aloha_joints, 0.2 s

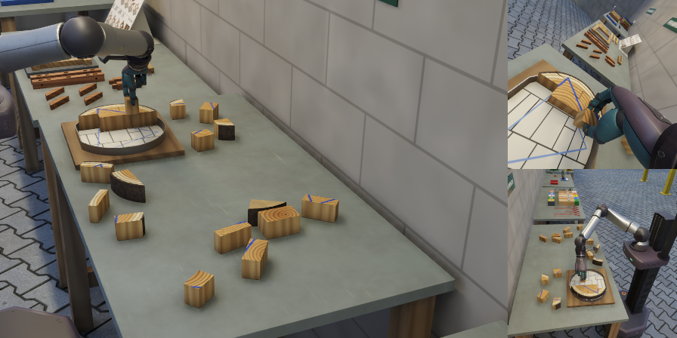R joints 47 74 74 98 -45 44 -52, 524 113 129, 0 3 -100, 15 99 3, 23, tips 15 26 124, 24 64 125, 6 65 125, -10 43 55, -22 42 51. Torso joints 770. Base. Camera -163 -1873 892, 44 78 -44, 87 -49 1
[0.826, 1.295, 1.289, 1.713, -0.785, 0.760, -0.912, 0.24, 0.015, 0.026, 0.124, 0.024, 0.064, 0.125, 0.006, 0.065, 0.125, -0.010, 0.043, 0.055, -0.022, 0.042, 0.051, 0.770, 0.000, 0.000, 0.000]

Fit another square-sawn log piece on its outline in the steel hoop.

[0.841, 1.335, 1.291, 1.711, -0.780, 0.748, -0.942, 0.08, 0.018, 0.052, 0.116, 0.022, 0.051, 0.121, 0.006, 0.054, 0.120, -0.010, 0.043, 0.056, -0.021, 0.041, 0.051, 0.770, 0.000, 0.000, 0.000]
